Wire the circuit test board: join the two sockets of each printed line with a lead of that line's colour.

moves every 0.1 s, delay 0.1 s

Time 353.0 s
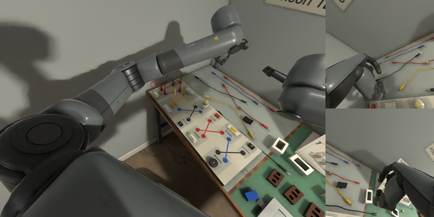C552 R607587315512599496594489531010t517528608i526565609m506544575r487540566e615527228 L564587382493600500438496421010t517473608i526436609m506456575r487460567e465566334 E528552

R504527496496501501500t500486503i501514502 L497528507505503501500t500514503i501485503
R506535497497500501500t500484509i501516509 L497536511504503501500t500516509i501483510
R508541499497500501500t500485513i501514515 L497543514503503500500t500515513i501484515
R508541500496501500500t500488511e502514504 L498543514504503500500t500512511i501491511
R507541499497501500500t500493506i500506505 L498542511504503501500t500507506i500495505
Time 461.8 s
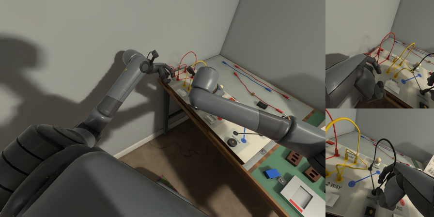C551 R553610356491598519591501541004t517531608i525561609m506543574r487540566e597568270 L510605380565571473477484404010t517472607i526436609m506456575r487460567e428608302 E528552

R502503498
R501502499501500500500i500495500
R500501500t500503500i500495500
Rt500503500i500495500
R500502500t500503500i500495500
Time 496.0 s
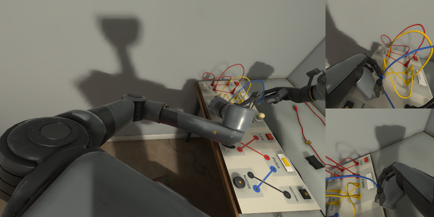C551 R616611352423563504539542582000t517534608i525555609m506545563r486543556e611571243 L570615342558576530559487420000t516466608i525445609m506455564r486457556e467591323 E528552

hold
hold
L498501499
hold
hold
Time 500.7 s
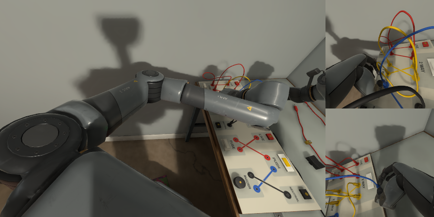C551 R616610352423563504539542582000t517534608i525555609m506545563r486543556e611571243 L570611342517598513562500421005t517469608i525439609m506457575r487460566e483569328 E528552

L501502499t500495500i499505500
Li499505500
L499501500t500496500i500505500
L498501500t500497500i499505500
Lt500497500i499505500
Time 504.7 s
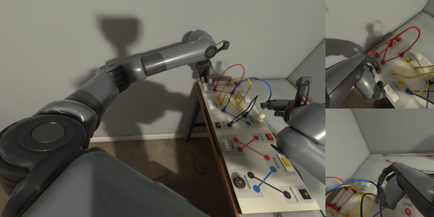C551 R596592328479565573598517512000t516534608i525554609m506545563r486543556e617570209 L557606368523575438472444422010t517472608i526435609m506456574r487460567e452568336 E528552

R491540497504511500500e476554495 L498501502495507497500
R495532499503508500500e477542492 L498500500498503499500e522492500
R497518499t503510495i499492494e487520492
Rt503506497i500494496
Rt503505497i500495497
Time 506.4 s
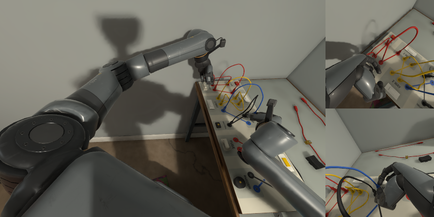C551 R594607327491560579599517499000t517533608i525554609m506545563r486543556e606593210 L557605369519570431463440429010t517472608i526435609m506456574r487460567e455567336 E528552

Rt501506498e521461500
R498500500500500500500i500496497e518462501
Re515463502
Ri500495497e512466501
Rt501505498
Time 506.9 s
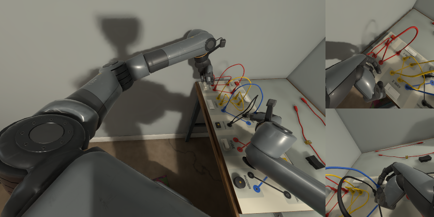C551 R594607327491560580599517498000t517534608i525555609m506545563r486543556e615576213 L557606369519570431463440429010t517472608i526435609m506456574r487460567e455567336 E528552

hold
hold
R498506498500500497500
R498511496501500495500t501506497
R499512496501500496500i499494497e498506489
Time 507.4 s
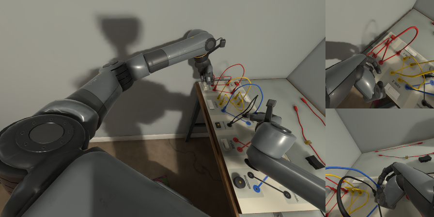C551 R594608327492560579599516498000t517534608i525555609m506545563r486543556e616573214 L557606369519570431463440429010t517472608i526435609m506456574r487460567e455567336 E528552

R499510497t501507497e497507489
R499507498e498505489
R499506498e499503489
R499504498e499502490
R498503498498500499500e499502492
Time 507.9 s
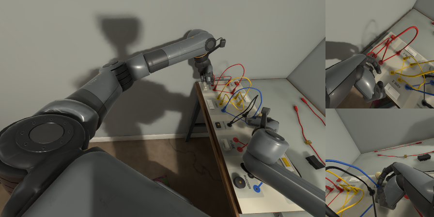C551 R595612325494560580599512498000t517534608i525555609m506545563r486543556e614578211 L557605369519570431463440429010t517472608i526435609m506456574r487460567e455567336 E528552

R498503498493500498500e498503497
R498501498488500498500e498503502
R498500498485500498500
R498500499486500498500
R498500500491500498500
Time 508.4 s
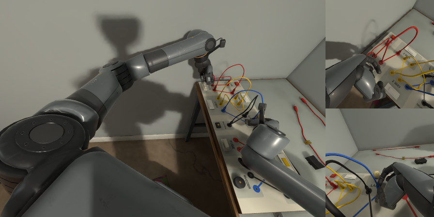C551 R595614324495571570600509497000t517534608i525555609m506545563r486543556e613582214 L557606369519570431463440429010t517472608i526435609m506456574r487460567e456567336 E528552

R498501500
hold
Rt502508497i500493496
Rt502507497
hold
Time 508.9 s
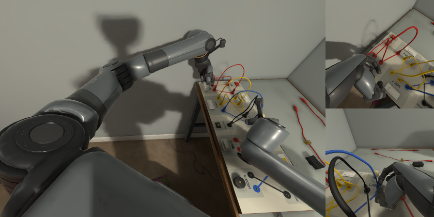C551 R595613324497577564600508496000t517534608i525555609m506545563r486543556e613581217 L557606369519570431463440429010t517472608i526435609m506456574r487460567e455567336 E528552

hold
Rt501507497
Rt501508496
R499503500502500500500t502512494i499490493
R499504501503500500500i499489493
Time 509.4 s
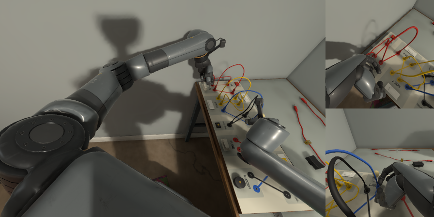C551 R595613324497577564600507496000t517534608i525555609m506545563r486543556e613581217 L557606369519570431463440429010t517472608i526435609m506456574r487460567e455567336 E528552

R499505500502500500500t503515492i499487491
R499506500t503518491i499485490
Rt504520489i499483488
Rt504522487i499481485
Rt504524485i498479483
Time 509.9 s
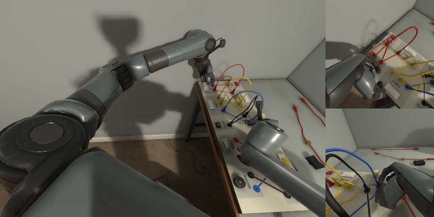C551 R595615324496574567600508497000t517534608i525555609m506545563r486543556e613582215 L557606369519570431463440429010t517472608i526435609m506456574r487460567e456567336 E528552

R498502500t505525484i499478482
R498502500500500500500t504521488i499482486
Rt501508496i499492495
R499501500t500499500i500501500
R499500500498500500500t500498500
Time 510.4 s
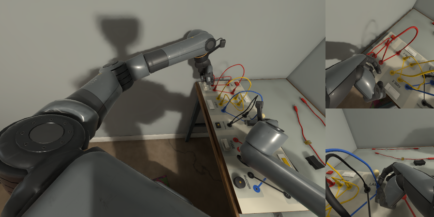C551 R595615324496574567600508497000t517534608i525555609m506545563r486543556e613582215 L557606369519570431463440429010t517472608i526435609m506456574r487460567e456567336 E528552

R498499501496500499500t500498500i500503500
R498496502491500499500t500497500i500503500
R498495502486501499500t500496500i500505500m500500501
R497494502485501498500t500498500i500505500m500499504r500498504
R496495502484500498500t501500500m500500506r500498506
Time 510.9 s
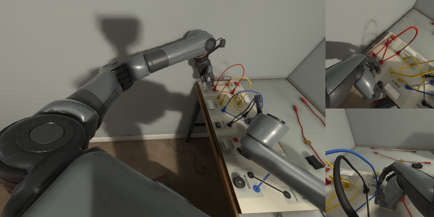C551 R595614324497582557600507495005t517531608i525558609m506545564r486543556e613581221 L557606369519570431463440429010t517472608i526435609m506456574r487460567e455567336 E528552

R497495502484500499500i500501500m500499507r500498506
R497495502484500499500t500501500m500500506r500499505e501490518
R497495502484500498500m500500505r500499504e500489519
R497496502485501498500
R497497501490501499500r500500502
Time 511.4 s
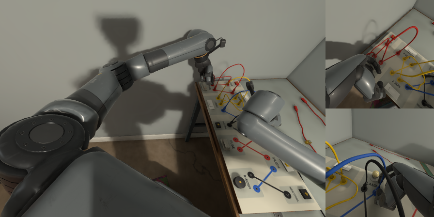C551 R595611324500595530600502494006t517531608i525561609m506544573r487540565e611577234 L557606369519570431464440429010t517472608i526435609m506456574r487460567e455567336 E528552

Rm500500501
hold
hold
R499502500t500502500i500498500
R499503500t500505500i499495500
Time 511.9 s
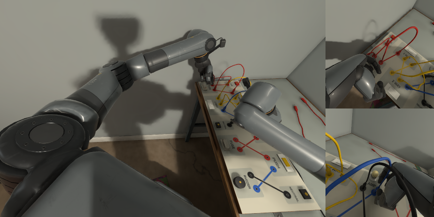C551 R594610324501598521600500493005t517531608i525561609m506544575r487540567e610577238 L557606369519570431464440429010t517472608i526435609m506456574r487460567e455567337 E528552

hold
R498501499t500504500i499495500
Rt500503500i499495500
Rt500503500i499495500
R498503500t500504499i499495499
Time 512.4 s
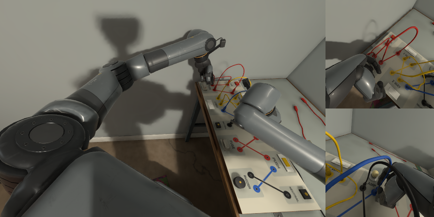C551 R595611324501598522600500493000t517536608i525554609m506544575r487540567e610577238 L557606369519570431463440429010t517472608i526435609m506456574r487460567e455567336 E528552

R498505500t500500499i500499499
R498508499t502510495i499490494m500500498r500500499
R498511500t504519489i499483487m500500497r500500497
R498512500t505526483i498477481m500500497
R498514500m500500497r500500497
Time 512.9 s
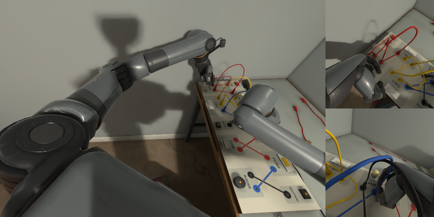C551 R595612324502597522600500493000t516536608i524553609m506544573r487540565e610578238 L557605369519570431463440429010t517472608i526435609m506456574r487460567e456567337 E528552

R499515500m500500497r500500497
R498516500m500500497r500500497
Ri498477482m500500497r500500497
R498516500
Rm500500497r500501497
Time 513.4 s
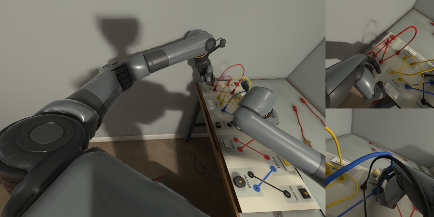C551 R595613325502597523600500493000t516536608i524553609m506544568r487540560e611578238 L557605369519570432463440429010t517472608i526435609m506456574r487460567e456567337 E528552

hold
R498515500t506525484i498478482m500500498
R498508500t505518489i499484488m500500501r500499501
R498500500498499501500t502504497i500499496m500500506r500499505
R498488498499497502500t501493501i501510500m500501507r500498507e509485491 L499497500504502499500
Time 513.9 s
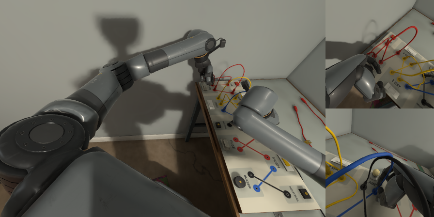C551 R595613324501597522600500493000t516536608i524553609m506544566r487541559e610578238 L557606369519570431463440429010t517472608i526435609m506456574r487460567e456567337 E528552

R498474495500494502500t501490501i501512500m500500506r500500506e516469487 L497490499509504498500
R496462492500492503500t501490501i501511502m500500504r500500504e519456484 L493484497513505497500
R494458492499490505500t500496500i500504501e517451482 L491481496515506497500
R492458496499489506500e512460482 L489479496516506497500
R489460499500489506500e507474485 L487479496517506498500
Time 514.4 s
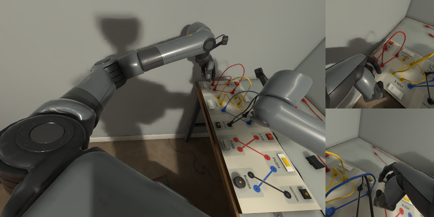C551 R593596321492597521600507507011t517528608i526565609m506544574r487540566e616562234 L555598369516583446455458421010t517472608i526435609m506456574r487460567e450565337 E528552

R486463502500489507500 L484478495517505498500
R485466505500489507500 L482477495516505497500
R485469508500489506500 L480476496516505497500
R484473512500489507500 L478476497517505498500
R484477516500488508500 L477476498517505499500
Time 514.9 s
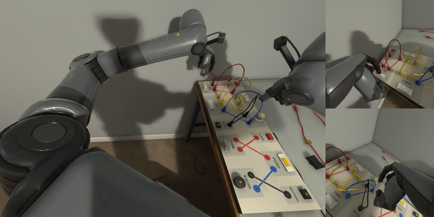C551 R586576323476595518594518528010t517528608i526565609m506544574r487540566e618552233 L547585368516595475446487417010t517472608i526435609m506456574r487460567e436560336 E528552

R484479519501488507500 L476475500517504499500
R485482521502488507500 L475475502517503498500
R486486524502488508500 L474477504517503499500
R489489527503487509500 L474478507517503500500
R492493528503487509500 L475480510517502500500
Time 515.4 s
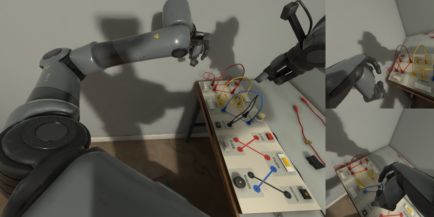C551 R578566335459590512581530549010t517528608i526565609m506544574r487540566e615550241 L534571370516598507440516422010t517472608i526435609m506456574r487460567e421555332 E528552

R495497528504487508500 L477481513518502500500
R496499527505486509500 L478483516518501501500
R498501521505486509500 L480486518517500503500e505494503
R500502515505487509500 L483489520516500504500e510496507
R500502508504491506500 L487491520516499505500e516503510
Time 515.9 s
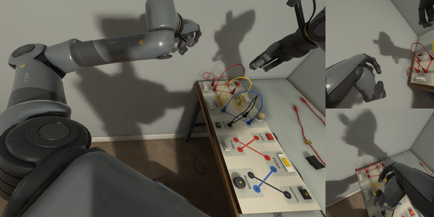C551 R576564348442582505560538571010t517528608i526565609m506544574r487540566e612553248 L524561379513591539436538433010t517472608i526435609m506456574r487460567e410549326 E528552

Re501508496 L490495519516499506500
L493498514513498507500
L495500508509498506500
L497500503505499503500
hold
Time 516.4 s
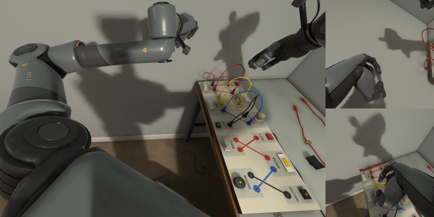C551 R576564349439579504554538575010t517528608i526565609m506544574r487540566e612556248 L521558387501581559433545441010t517472608i526435609m506456574r487460567e410549327 E528552

L496501500500500500500
hold
hold
L497501500 B501500494
B503500484
B505500471
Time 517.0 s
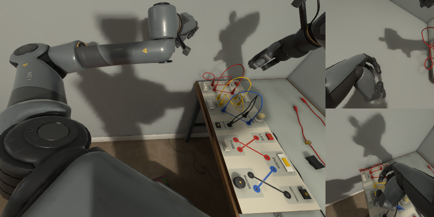C551 R576564349439579504554538575010t517528608i526565609m506544574r487540566e612556248 L521558387501580560432545441010t517472608i526435609m506456574r487460567e411549327 E528552

R501501499 L499501500 B506500458
L500501500 B508499447
L499501499 B510499438
B511499432
R499501500 B512499426
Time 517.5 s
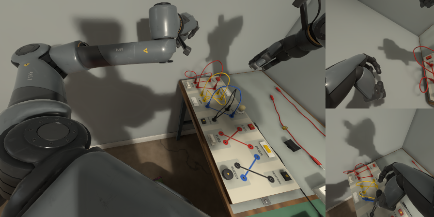C551 R577564349439579504554538575010t517528608i526565609m506544574r487540566e612556248 L521558387501580560432545441010t517472608i526435609m506456574r487460567e411549327 E528552

L497501500 B513499420
B514498416
B514498416
R499500498 B514498418
B514498422
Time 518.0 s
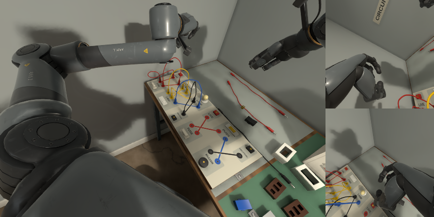C551 R577564349439579504554538575010t517528608i526565609m506544574r487540566e612556248 L522558387501580560432544441010t517472608i526435609m506456574r487460567e411549327 E528552

B513498428
B512499434
B510499440
R501500497 B509499449
L492500500 B507499462
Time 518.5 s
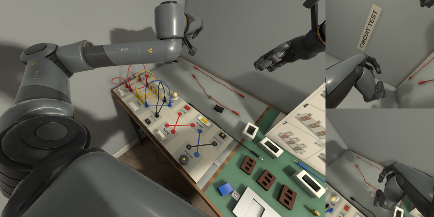C552 R581564347439579504554538575010t517528608i526565609m506544574r487540566e616555243 L525558385501580560432544441010t517472608i526435609m506456574r487460567e417549327 E528552

B505499475
R496500500 L495501500 B503499487
R500501499
L499500498
hold
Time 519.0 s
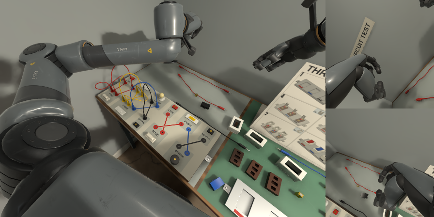C552 R581564347439579504554538575010t517528608i526565609m506544574r487540566e617555243 L525558385501580560433545441010t517472608i526435609m506456574r487460567e418549327 E528552

hold
hold
hold
hold
hold
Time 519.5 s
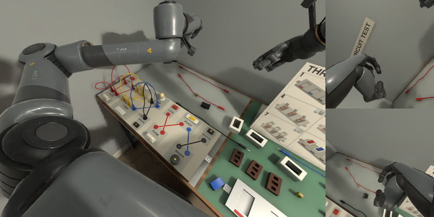C552 R581563347439579504554538575010t517528608i526565609m506544574r487540566e617555243 L525558385501580560433545441010t517472608i526435609m506456574r487460567e418549326 E528552

R498501498498502496500 L499502500499501500500 B500500500
R498502498496503492500 L499504502498501500500
R497506497494504488500 L499511507497502500500
R495511496493505486500 L500519513495503500500
R494517496493504485500 L500528520494503501500
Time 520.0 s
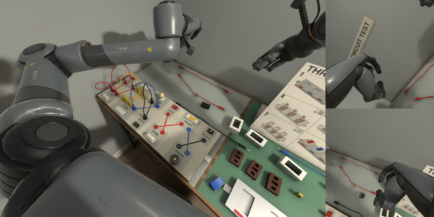C552 R580565347448586502561536570010t517528608i526565609m506544574r487540566e616553246 L525560387502582557431543441010t517472608i526435609m506456574r487460567e418550326 E528552

R494522496493503484500 L500536526494502501500
R495527496494503485500 L499539528494502502500
R495530495495503486500 L499540529494503502500
R495533495496502487500 L499541529494503502500
R496536497496502487500 L498541528493502502500e522511509
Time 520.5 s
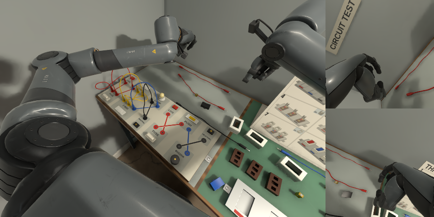C552 R579578345474596494575524562010t517528608i526565609m506544574r487540566e613552251 L525579400502588547427533440010t517472608i526435609m506456574r487460567e421556328 E528552

R497539498496501487500 L497541528493502502500e525509510
R498541498497501486500 L497541528492503503500
R499543498498501485500 L497541526490503504500
R500542498498500485500e488511513 L497539523489503505500
R500533499499499487500e489507512 L498530515490503505500
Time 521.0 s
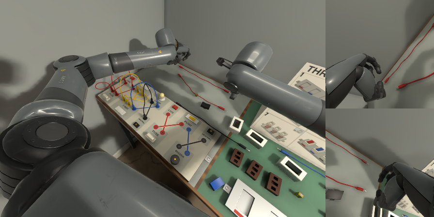C552 R579600344500599488581507559010t517528608i526565609m506544574r487540566e609558256 L524603416498595532423519439010t517472608i526435609m506456574r487460567e431560331 E528552

R500521499500499490500 L498519507492502504500
R499510498500500494500 L498508501496501502500
hold
L499500497500500500500
hold
